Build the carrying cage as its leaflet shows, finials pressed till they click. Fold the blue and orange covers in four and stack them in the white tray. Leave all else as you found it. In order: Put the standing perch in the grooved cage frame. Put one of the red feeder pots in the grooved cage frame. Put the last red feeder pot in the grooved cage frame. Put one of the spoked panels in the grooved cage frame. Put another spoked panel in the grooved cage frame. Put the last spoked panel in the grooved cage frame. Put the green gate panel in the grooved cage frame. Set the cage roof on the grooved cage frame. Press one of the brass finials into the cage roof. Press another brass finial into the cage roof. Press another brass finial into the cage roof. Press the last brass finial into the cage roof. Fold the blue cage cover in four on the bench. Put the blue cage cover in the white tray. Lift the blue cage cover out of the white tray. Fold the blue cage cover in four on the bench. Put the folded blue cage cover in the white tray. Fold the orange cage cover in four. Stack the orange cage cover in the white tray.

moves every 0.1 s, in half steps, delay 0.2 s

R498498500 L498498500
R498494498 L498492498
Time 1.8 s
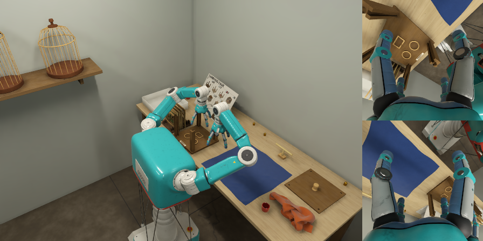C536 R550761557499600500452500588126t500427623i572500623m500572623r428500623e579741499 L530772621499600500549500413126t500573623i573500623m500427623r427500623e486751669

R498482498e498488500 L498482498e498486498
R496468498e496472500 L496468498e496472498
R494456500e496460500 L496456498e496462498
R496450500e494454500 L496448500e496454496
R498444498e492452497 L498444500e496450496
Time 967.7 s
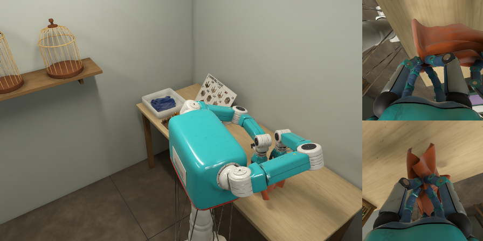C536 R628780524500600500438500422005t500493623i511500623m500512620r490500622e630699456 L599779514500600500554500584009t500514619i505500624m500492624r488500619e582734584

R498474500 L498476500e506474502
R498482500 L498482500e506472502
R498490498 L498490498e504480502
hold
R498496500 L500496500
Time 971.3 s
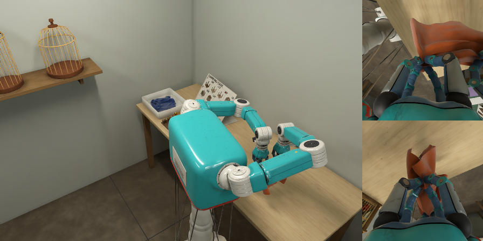C536 R629770520501600499431499428005t500493623i511500623m500512620r490500622e630693452 L600769514505600499562498579009t500514619i505500624m500492624r488500619e584724586

R510458473498520500500e495468478 L506458494497522488500
R510454469496522500500 L506454494497524486500
R512450465496524498500 L508450493497526484500
R512448463496526498500 L509450491497528484500
R512448463496526500500 L511450491495528486500
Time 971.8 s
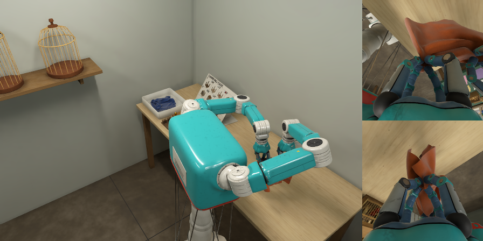C536 R633760513501600496419499441005t500493623i511500623m500512620r490500622e629685445 L602759512516599494575492566008t500514619i505500624m500493623r488500619e584718587

R512450463496526500500 L513450491495528486500
R512450463496526498500 L513450491495528484500
R513450461496526498500 L513450489497528482500
R511448461496526498500e486466471 L515450489497526482500t500488494
R511450461496526496500 L515450489497526482500
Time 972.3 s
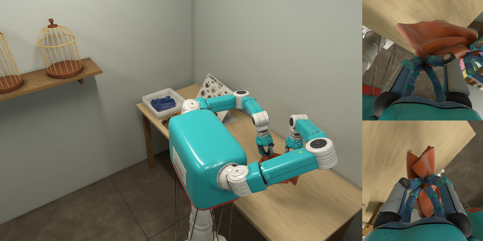C536 R637747503501600492407498462005t500493623i511500623m500512620r490500622e627678436 L607746510527595485588482545008t500514619i506500625m500493623r488500619e584711589

R511450461496524496500 L517450487497526482500
R509452458496524498500 L517450485499524480500i467500471m500534473
R509452456496526496500 L519450483499524480500t500488493
R509450456496524496500 L521452483497524482500
R507452458496524496500 L521454485497524482500i466500471
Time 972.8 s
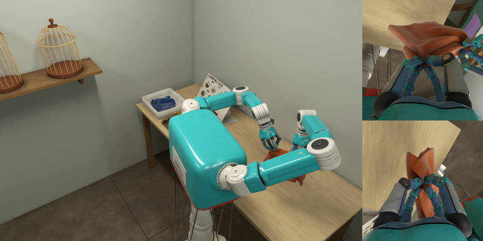C536 R640734492502599489401501485005t500493623i511500623m500512620r490500622e623671428 L612733506538589475591467524007t500514619i506500625m500493624r488500619e583705589

R506456462496522496500 L521456485499522482500
R504462464496520498500e483480479 L519460485499520484500
R504466468496518498500 L517464485499518486500
R504468472498516498500 L513468489499516488500
R502474476498512498500 L511474491499514490500
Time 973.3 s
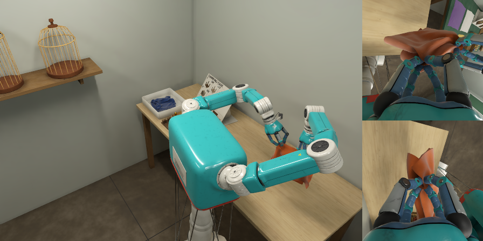C536 R642724482503599485400503505005t500493623i511500623m500512620r490500622e619666421 L618723501545582466589454507007t500514619i506500625m500493624r488500619e583701588

R501480480498510498500 L511480491499512492500
R501484484498508498500 L506484492498508494500
R501488490498506500500 L504486496498506496500
R498490494 L500490498
R498494496500502500500
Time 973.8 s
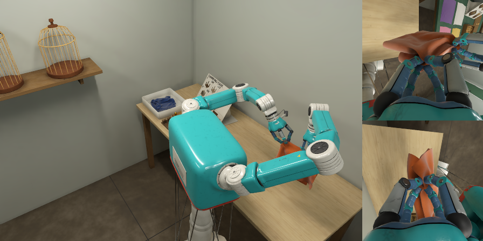C536 R643719478503599483401505513005t500493623i511500623m500512620r490500622e617664418 L621718499547579460586449499007t500514619i506500625m500493623r489500619e583700588

L498496500
hold
hold
hold
hold
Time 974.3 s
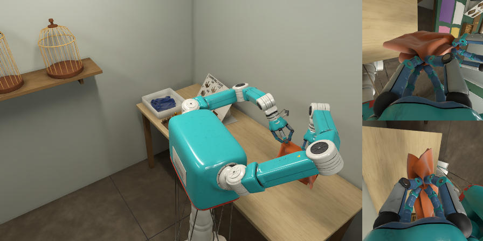C536 R643719477502599483401505514005t500493623i511500623m500512620r490500622e617664417 L622718499547579460586449499007t500514619i506500625m500493623r489500619e583700588

B500500503
B500500507
B500500513
B500500519
B500501525
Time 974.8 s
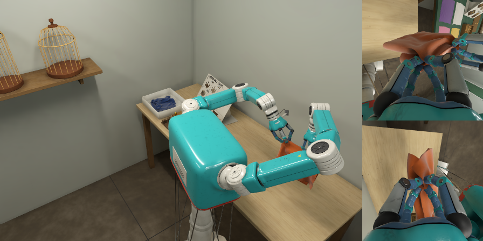C536 R644719479502599483401505513005t500493623i511500623m500512620r490500622e618664418 L622718500547579461586449500007t500514619i506500625m500493623r489500619e582700589

R498498500 B500502529
R500498502 B500503533
L498498502 B500504537
B500505541
Lm500534473r522500485 B500506546
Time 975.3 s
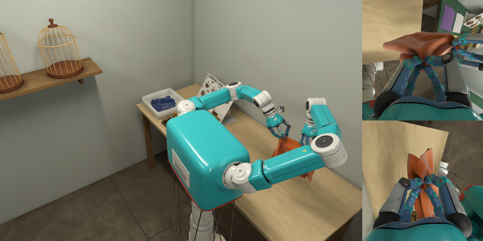C536 R645719491504599484400505502005t500493623i511500623m500512620r490500622e627664429 L621718510552579466585448510007t500514619i506500625m500493624r489500619e572700593

Lt500488493i464500471 B500508550
R500498500 L500500500t500488493i462500471m500535472 B500510554
Li461500472m500537473 B500511557
Li459500471m500539472r522500485 B499513560
L498500500t500492496i458500471m500540472 B499516563
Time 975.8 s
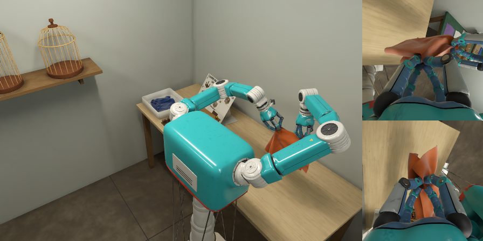C536 R645719513508599485402505482005t500493623i511500623m500512620r490500622e639664448 L617717527558578477581448526002t500509617i507500626m500493626r490500619e553700599

Li458500469m500541471 B500518569
R498498502 Li457500468m500542470r521500485 B501520571
Lt500495498i456500466m500543468r522500484 B501522572
Li455500466m500544467 B502525575
R498496498 Lt500495497m500544466 B503527576
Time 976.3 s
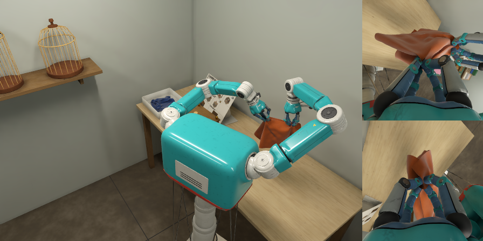C536 R638719542511599487409505458005t500493623i511500623m500511620r490500622e649664477 L608718548561579492572448546000t500504615i508500628m500493628r491500620e527700601

L498498500t500495497i455500465r523500483 B504530578
R498498502500498500500 B505532579
B505535576
R500498500 B506538567
B505541564
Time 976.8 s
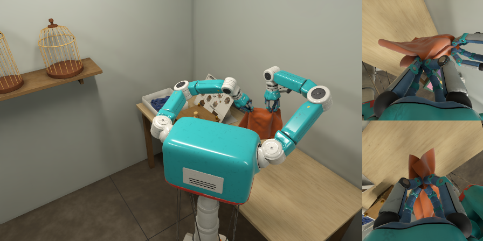C536 R617719578515599492431505428005t500493623i511500622m500511620r491500622e651664518 L586718573560579514551448569000t500504616i508500628m500493628r492500620e495700595

B504543565
B504546567
L496496500 B504548567
B503551565
R500498498 B503554564
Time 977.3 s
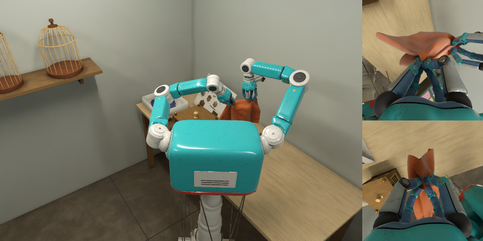C536 R593719602517599497454505411005t500493623i510500622m500511620r491500622e641665558 L565718588553579531529448580000t500504616i508500628m500493628r492500620e468700582

L500498498 B503557562
B503560561
B502562560
B502565559
B501568555
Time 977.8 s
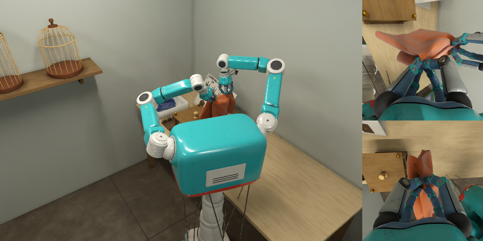C536 R560719619517599502483505401005t500493623i510500622m500511620r491500622e619665592 L538718598542579546504448586000t500504616i508500628m500493628r492500620e448700563

B501571553
B500573550
B500576547
B500578542
B500581539
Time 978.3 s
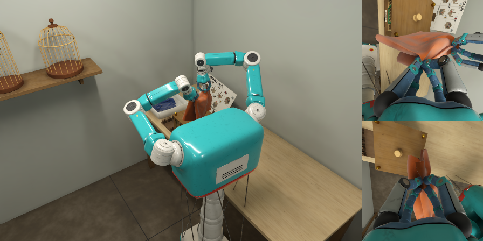C536 R528719627516599506511505401004t500492623i510500622m500510619r491500622e592665616 L512718600528579555481448583000t500504616i508500628m500493628r492500620e435700542

L500498498 B499583536
B499585532
B501588529
B501588545
R504496494 B502587564
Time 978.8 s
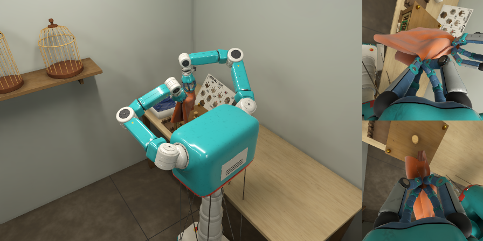C536 R512719627515599508523505403004t500492623i510500622m500510619r491500622e578664625 L499718599521579558470449580000t500504616i507500628m500493628r492500620e431700531

R490498495 B506589556
B509586524
R508498506 B509586505
B508587496
B506588491
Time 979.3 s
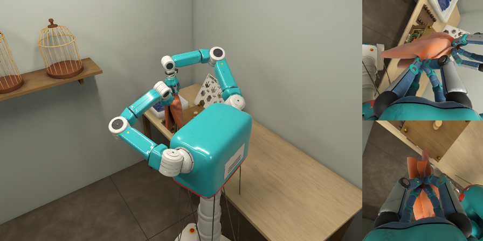C536 R485719622513599511543504410004t500492623i510500622m500510619r491500622e551664633 L479718592508579561454449572000t500504616i507500628m500493628r492500620e426701510

R494498494502500500500 B505589489
L502498502 B503588498
L510496505500500502500 B504586522
B513586525
B528586499
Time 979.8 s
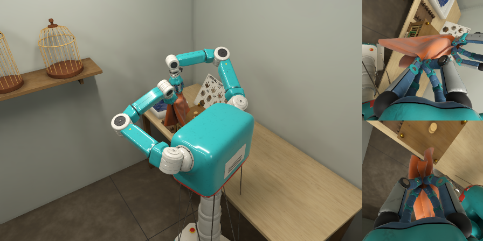C536 R489719622512599511542505409004t500492623i510500622m500510619r491500622e551664632 L482718592508579561455448573000t500504616i507500628m500493628r492500620e426700511

R488502507 B539583480
L509500517 B546582477
B553581477
B560580477
B566579476
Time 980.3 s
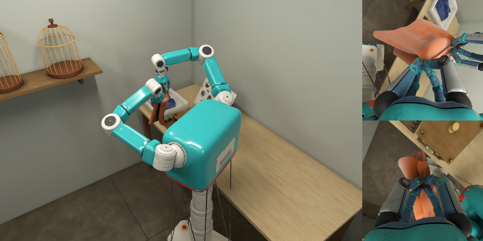C536 R467719631512599512545505411004t500492623i510500622m500510619r491500622e530664644 L462718601505579561452448571000t500504616i507500628m500493628r492500620e410700518

B571577476
L502500504 B573576476
R502496498 B573575476
B571574477
B568573477
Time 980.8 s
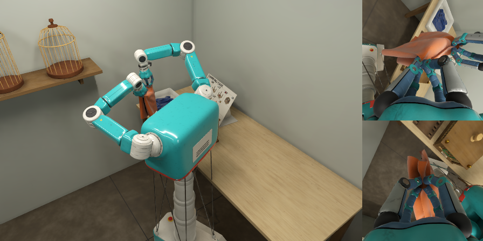C536 R434719653512599512546505411004t500492623i510500622m500510619r491500622e502664664 L429718622506579561452448571000t500504616i507500628m500493628r492500620e381700538

B563572477
B556571476
B548570476
B538570476
B527570476
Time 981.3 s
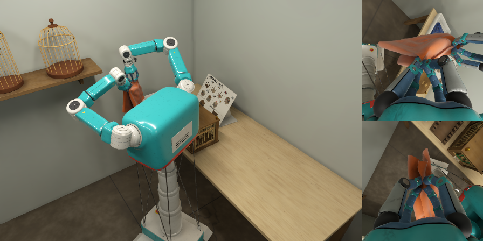C536 R413719668512599512546505411004t500492623i510500622m500510619r491500622e478664681 L408718637506579561452448571000t500504616i507500628m500493628r492500620e358700554

B516570476
B510570473
B509569465
R504498500 L502496500 B510569453
B512568439
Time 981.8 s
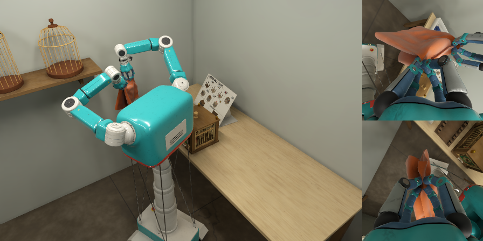C536 R409718671512599512545505411004t500492623i510500622m500510619r491500622e473664685 L404718641506579562452448571000t500504616i507500628m500493628r492500620e352700559

R504498502500502500500 L504498502 B514567429
B516565420
B518563412
B520561404
R502498502 B521559399
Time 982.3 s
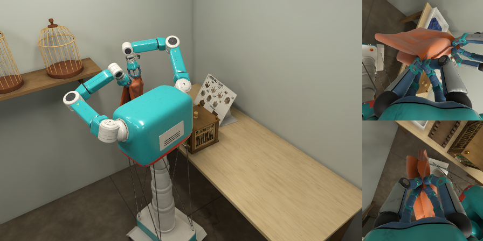C536 R423719680514599510529505405004t500492623i510500622m500510619r491500622e488664683 L413718651516579560464448578000t500504616i507500628m500493628r492500620e349700579

B522556395
L502496498 B523552393
L502498500500502500500 B524549391
R502500502 B524547391
B524544392
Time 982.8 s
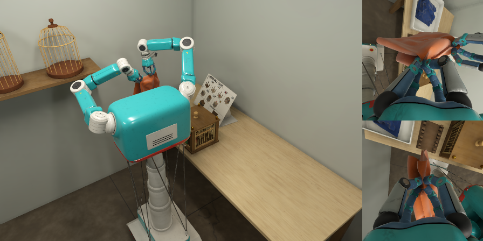C536 R450719689516599506502505400004t500493623i510500622m500510619r491500622e513664674 L432718664532579553487448585000t500504616i507500628m500493628r492500620e350700612

B523541397
B520538402
B516535408
B513533416
R500496496 B509530425
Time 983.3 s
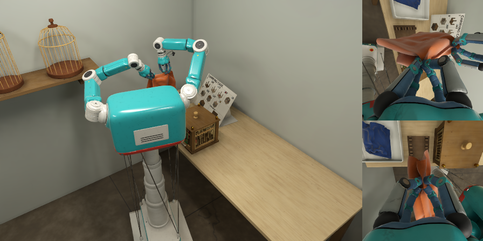C536 R476719694517599501476505403004t500493623i510500622m500510619r491500622e533665662 L451718674545579542510448585000t500504616i508500628m500493628r492500620e359700645

B506528435
B503526450
B501524466
R498496498 L498496498
R496496498 L496496498500498500500
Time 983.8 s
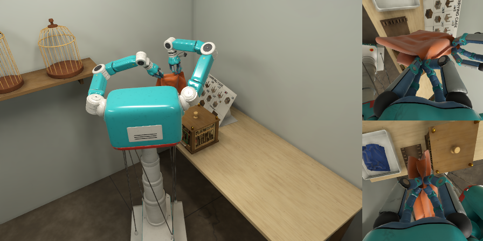C536 R492719691517599498460505408004t500493623i510500622m500510619r491500622e543665650 L465718675551579535524448582000t500504616i508500628m500494628r492500620e368700662

R498496496
hold
R500498500
hold
hold
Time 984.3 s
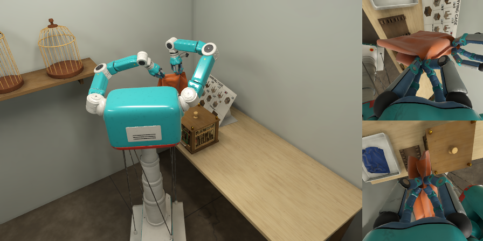C536 R492719690517599498459505409004t500493623i510500622m500510619r491500622e543665648 L465718675551579534525448582000t500504616i508500628m500494628r492500620e369700663

hold
B500500500
hold
hold
hold
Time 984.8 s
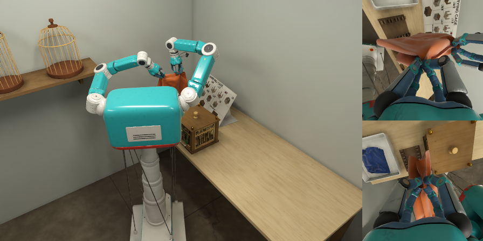C536 R493719690517599498459505409004t500493623i510500622m500510619r491500622e543665649 L465718676551579534525448582000t500504616i508500628m500493628r492500620e369700663

hold
R498496498
hold
L498498500
hold
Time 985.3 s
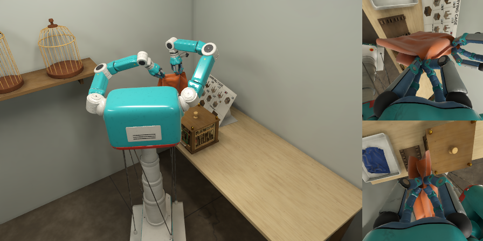C536 R492719690517599498459505409004t500493623i510500622m500510619r491500622e543665649 L465718675551579534525448582000t500504616i508500628m500493628r492500620e369700663

hold
R502496494 L502496496
R502498498
hold
B500500501
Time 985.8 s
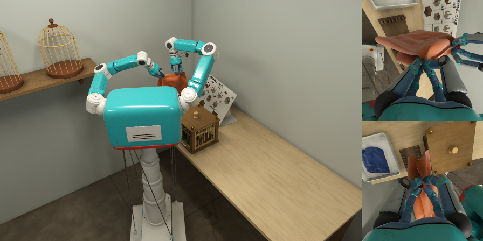C536 R492719690517599498459505409004t500493623i510500622m500510619r491500622e543665649 L465718675551579534525448582000t500504616i508500628m500493628r492500620e369700662

B504500509
B512500525
L496498502 B520501540
R494500508 B525502550
L496500506 B526502551
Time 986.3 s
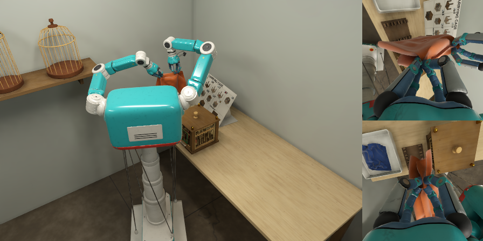C536 R484718697517599500466506406004t500493623i510500622m500510619r491500622e537665661 L458717680548579538518448584000t500504616i508500628m500493628r492500620e363700661

B523503540
B517505519
R504496494 B509507502
R506496492 L504496492
hold
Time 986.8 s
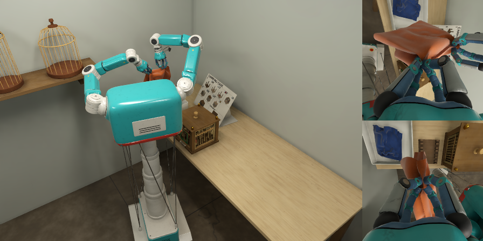C536 R464719715517598502481505402004t500493623i510500622m500510619r491500622e523665686 L441718694542579545505449586000t500504616i508500628m500493628r492500620e351700659

hold
hold
hold
hold
hold
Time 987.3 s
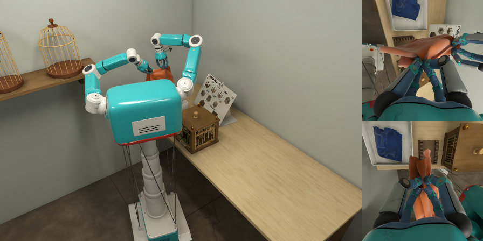C536 R465719714517599502480505402004t500493623i510500622m500510619r491500622e524665685 L442718694543579544506449586000t500504616i508500628m500493628r492500620e352700660

hold
hold
B500500500
R500500498e502510504 L500500498
R500510498e505536516 L500510498e500510500
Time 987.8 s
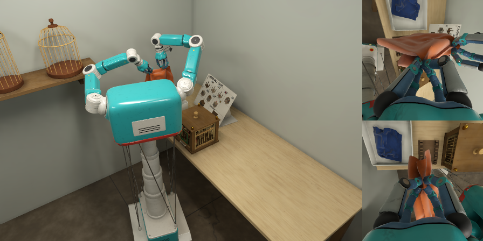C536 R466719714517599502480505402004t500493623i510500622m500510619r491500622e524665685 L442718694542579545506448585000t500504616i508500628m500493628r492500620e352700661

R502522496e509562523 L502522496e500522500
R504534496e506578524 L502532496e500534500
R502544500e505584522 L500544498e498544500
R500552500e503586522 L498554500e498550502
R500548498e501576518 L500548498e498548502
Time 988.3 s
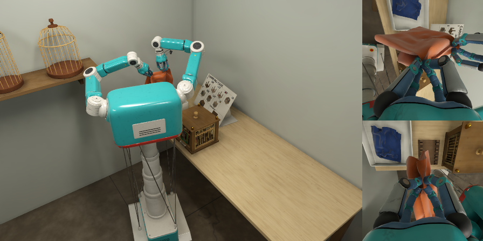C536 R466727714517599502480505402004t500493623i510500622m500510619r491500622e526681690 L443726693542579545506448585000t500504616i508500628m500493628r492500620e351707660

R500540498e499564512 L502540498e500542502
R500538498e497560510 L502538496e500540502
R500540498e497562510 L500540498e498542502
R500542498e499566512 L500542498e498544502
R500540498e497562510 L500538498e500542502
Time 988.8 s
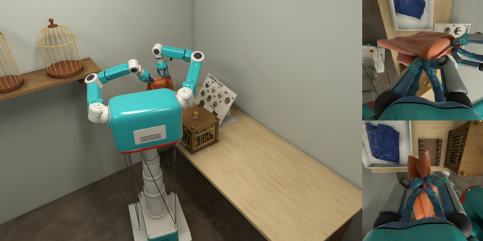C536 R466739714517599502480505402004t500493623i510500622m500510619r491500622e526699694 L443738694542579545506448585000t500504616i508500628m500493628r492500620e351719661

R502540498e497560510 L500538498e500544502
R500538498e497558510 L500536498e500542502
R500534498e495556510 L500536498e500540502
R500536498e495558510 L500536498e500540502
R502540498e497560510 L500540496e498542502
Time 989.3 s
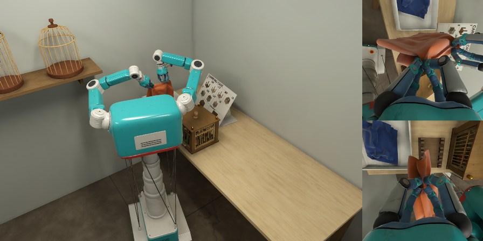C536 R466751714517599502480505402004t500493623i510500622m500510619r491500622e525715696 L443750694543579545506448585000t500504616i508500628m500493628r492500620e351730661

R502536498e498552506 L500536496e500540502
R500524498e496538502 L500526498e502534502
R500512496e498520500 L500512498
Re500506500 L500500496
hold
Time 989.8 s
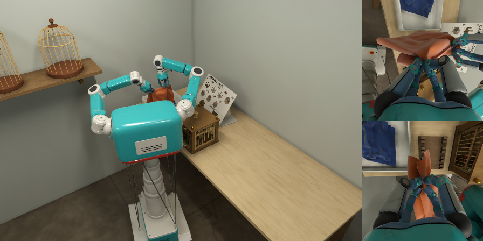C536 R466759714517599502480505402004t500493623i510500622m500510619r491500622e524727698 L443758694542579544506449586000t500504616i508500628m500493628r492500620e351740662

hold
hold
hold
hold
hold
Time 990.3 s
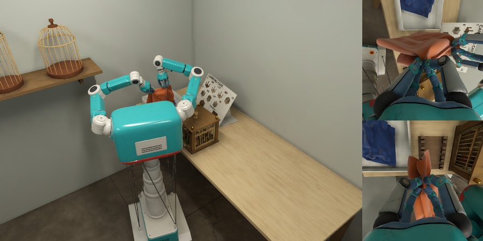C536 R466759714517599502480505402004t500493623i510500622m500510619r491500622e525727698 L443758694542579545506448585000t500504616i508500628m500493628r492500620e351739662

hold
hold
hold
R500496498
hold
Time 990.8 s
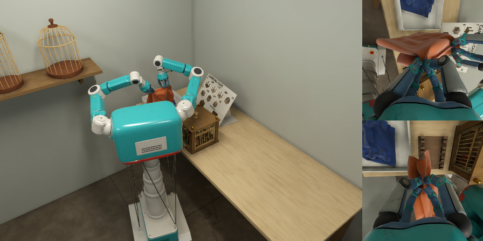C536 R466759714517599502480505402004t500493623i510500622m500510619r491500622e525727698 L443758693542579545506448585000t500504616i508500628m500493628r492500620e351739662

hold
hold
hold
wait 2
Le502512502
Le515542511
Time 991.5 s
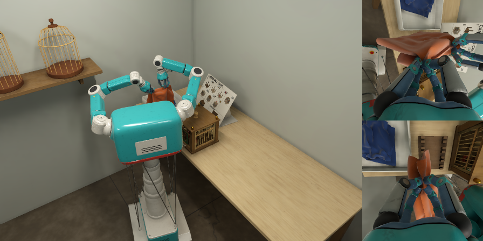C536 R466759714517599502480505402004t500493623i510500622m500510619r491500622e524727698 L443758693542579545506448585000t500504616i508500628m500493628r492500620e351739662

Lt500494496e533572514
Le541580513
L500500498e544580507
Le550570503
L500498498e556568498
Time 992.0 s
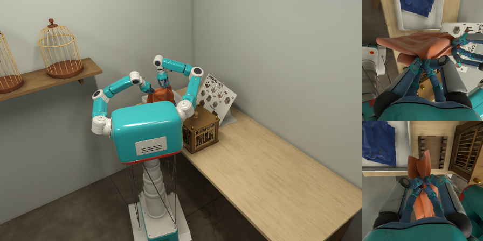C536 R466759714517599502480505402004t500493623i510500622m500510619r491500622e524727698 L443758693543579544506449586000t500504616i508500628m500493628r492500620e359756665

Le544550497
hold
hold
hold
hold
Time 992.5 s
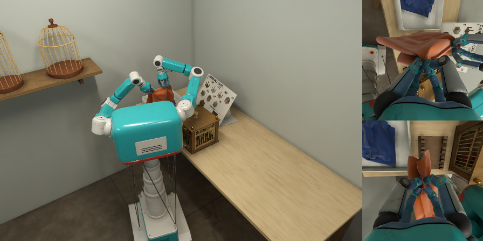C536 R466759714517599502480505402004t500493623i510500622m500510619r491500622e524727698 L443758693543579544506448585000t500504616i508500628m500493628r492500620e367766664

hold
B503500507
B508500519
L498498502 B513501534
L496498502 B518502547
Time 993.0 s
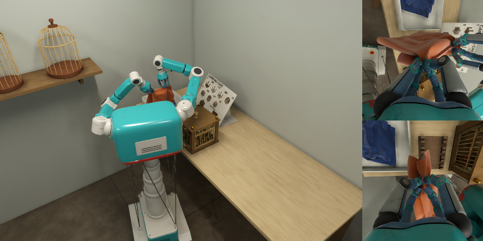C536 R464759715517599502481505402004t500493623i510500622m500510619r491500622e522727701 L442758694542579545505448585000t500504616i508500628m500493628r492500620e366766664

B523503556
R496498502 B526505560
B528507559
L498498498 B529509553
L500498498 B528511548
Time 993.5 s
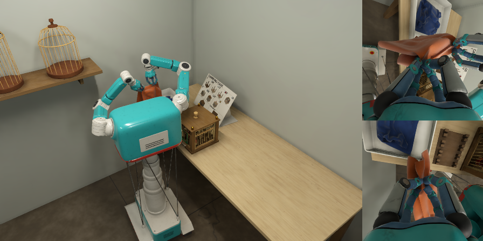C536 R433759729516599506504505400004t500493623i510500622m500510619r491500622e490727731 L416758703530579554485448584000t500504616i508500628m500493628r492500620e348766656

B526513543
B522515533
R502498498 B518517522
B513519508
R506496496 B507521494
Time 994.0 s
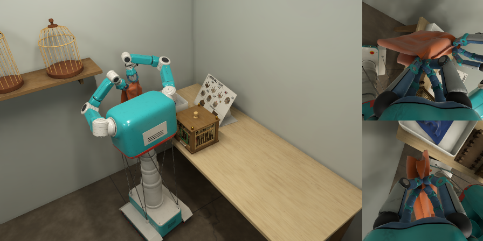C536 R396759738514599509529505404004t500493623i510500622m500510619r491500622e456727752 L385758709516579560464448578000t500504616i508500628m500493628r492500620e334766647

L508496497 B504521484
B506520484
B511520476
R496500502 B516519459
R502500504 L500498502 B520518438
